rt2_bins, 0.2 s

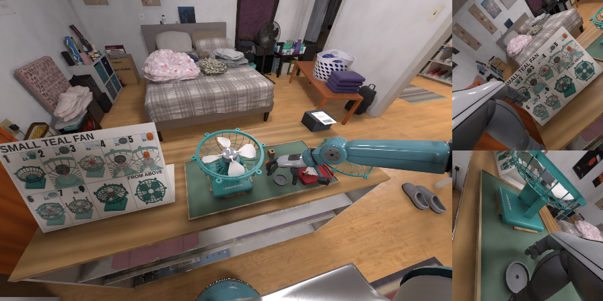R 444 -324 35, 0 0 -100, 71 70 0, 87, tips 15 -5 125, 24 97 127, 6 98 125. L 300 427 317, 0 0 -100, -100 0 0, 96, tips 15 12 123, 21 -106 124, 4 -106 125. Base. Head -14 46. Camera 160 -20 549, 68 -17 -72, -25 -97 0

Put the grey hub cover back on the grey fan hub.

0 128 127 121 128 128 128 69 128 135 128 128 123 128 128 121 128 128 128 128 128 128 128 0 128 128 128 128 128 128 128 128 128 128 128 128 128 128
